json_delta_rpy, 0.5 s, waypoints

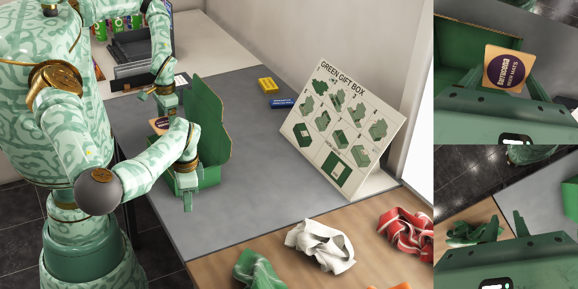R 325 -325 989, 1 1 -100, -1 100 1, 32. L 325 121 943, -1 -1 -100, -26 96 -1, 88. Base. Camera 207 -1332 1903, 16 79 -59, 98 -20 -1

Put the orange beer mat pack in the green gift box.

{"right": {"position": {"x": -0.3, "y": 0.1, "z": 0.0}, "rotation": {"roll": 0.1, "pitch": 0.0, "yaw": 0.0}}, "left": {"position": {"x": 25.4, "y": -52.9, "z": -14.8}, "rotation": {"roll": 0.0, "pitch": 0.0, "yaw": -0.4}, "grip": 0.78}, "base": {"forward": 0.1, "left": 0.1, "turn_left": 0.0}}
